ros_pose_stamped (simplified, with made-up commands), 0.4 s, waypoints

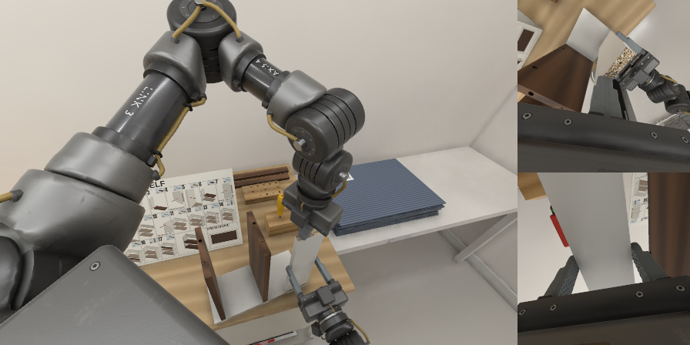R 421 89 175, 59 80 0, -80 59 0, 75. L 410 105 337, 0 0 -100, -24 -97 0, 0. Base. Head 32 42. Camera 120 44 773, 63 40 -67, 54 -84 0
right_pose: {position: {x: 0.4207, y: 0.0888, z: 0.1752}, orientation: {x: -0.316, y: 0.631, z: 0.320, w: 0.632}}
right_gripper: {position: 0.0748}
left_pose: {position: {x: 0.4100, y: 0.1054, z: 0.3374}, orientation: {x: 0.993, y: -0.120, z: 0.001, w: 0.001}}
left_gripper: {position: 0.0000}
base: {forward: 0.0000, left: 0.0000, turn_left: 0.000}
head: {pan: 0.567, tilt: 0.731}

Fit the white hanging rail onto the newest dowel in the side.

right_pose: {position: {x: 0.4199, y: 0.0895, z: 0.1623}, orientation: {x: -0.317, y: 0.631, z: 0.321, w: 0.631}}
right_gripper: {position: 0.0648}
left_pose: {position: {x: 0.4106, y: 0.1058, z: 0.3132}, orientation: {x: 0.993, y: -0.120, z: 0.001, w: 0.001}}
left_gripper: {position: 0.0003}
base: {forward: 0.0002, left: 0.0000, turn_left: 0.000}
